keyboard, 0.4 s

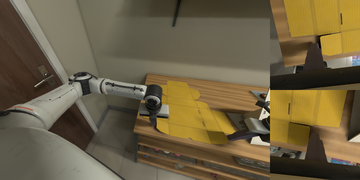R 495 489 192, -9 98 16, 97 12 -20, 0. L 107 489 274, 15 98 11, 97 -12 -20, 0. Base. Head 28 41. Camera 1341, 0 66 75, 100 0 0

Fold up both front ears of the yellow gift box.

R> a12 f10 w2 i5 j23 L> d12 f10 s3 k5 l23
